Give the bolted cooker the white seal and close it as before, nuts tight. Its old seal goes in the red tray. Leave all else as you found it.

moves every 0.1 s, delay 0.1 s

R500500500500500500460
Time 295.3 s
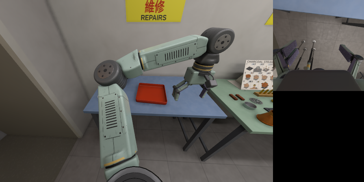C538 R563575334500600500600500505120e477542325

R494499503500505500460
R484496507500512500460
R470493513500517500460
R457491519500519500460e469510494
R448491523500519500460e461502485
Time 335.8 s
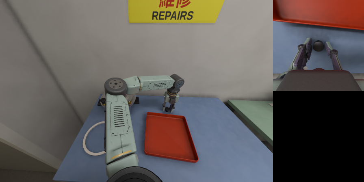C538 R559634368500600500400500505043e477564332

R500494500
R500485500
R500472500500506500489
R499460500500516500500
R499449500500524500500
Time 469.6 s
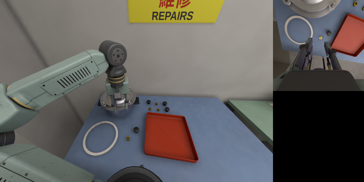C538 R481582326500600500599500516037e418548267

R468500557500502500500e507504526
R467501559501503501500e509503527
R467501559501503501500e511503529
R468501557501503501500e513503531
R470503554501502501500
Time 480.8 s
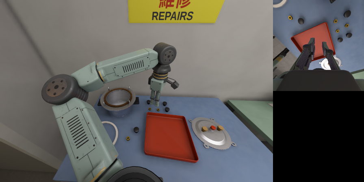C538 R523587341501600500548499587023e444547309

R435499513500483501500
R433500513500483501500
R435501513500484501500
R436501513500484501500
R440502512500484501500
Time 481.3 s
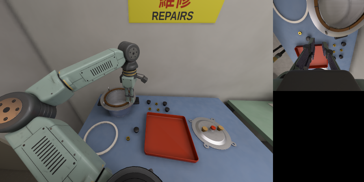C538 R489586347500600500521500598023e427550290

R448506510500483500500
R463510507500485501500
R479511505500488501500
R491510502501493501500
R497508501
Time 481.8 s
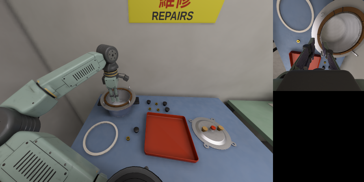C538 R469590351500600500495500600023e420553280

R500505500500499500500
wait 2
R500500500
hold
R500505500
R500513500
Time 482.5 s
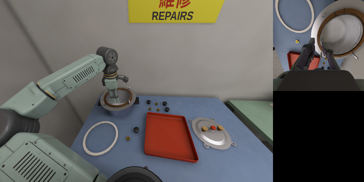C538 R468592351500600500494500600023e420554279

R500521500
R500524500
R500522500
R500517500
R500511500
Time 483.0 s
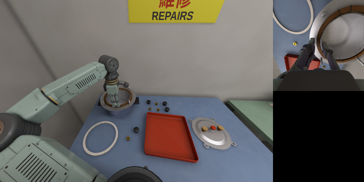C538 R468602351500600500494500600023e418559279

R500507500
hold
R500501500
hold
R500500500500500500484
hold
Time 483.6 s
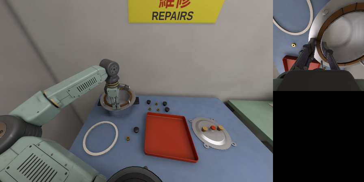C538 R468605351500600500494500600023e418560279

hold
hold
hold
hold
hold
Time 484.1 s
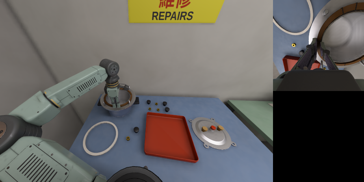C538 R468605351500600500494500600008e418560279

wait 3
R500492500
R500483501
R500472504
R500465507
R499457512
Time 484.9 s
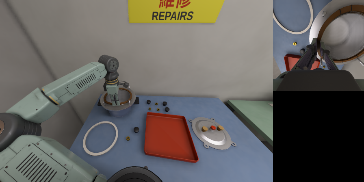C538 R468599352500600500494500600008e419557279

R499453518
R499451526
R499452530
R498454529
R498457524501500501500
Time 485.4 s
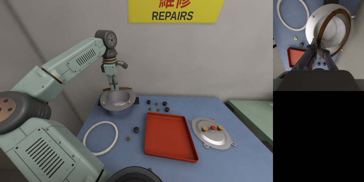C538 R468575362501600499494501600008e428546288

R499463515503500502500
R500466508506499502500
R504472501508499502500
R509479495508499502500
R519485489507499501500
